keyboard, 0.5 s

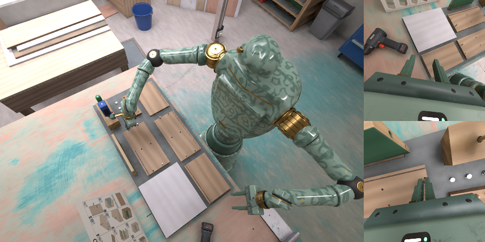R -289 1105 508, -21 97 -14, -55 0 83, 6. L 270 937 75, -64 77 2, 3 -1 100, 45. Base. Camera 1183, 3 89 45, 100 -4 0

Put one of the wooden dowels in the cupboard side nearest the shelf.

R> a1 f19 x6
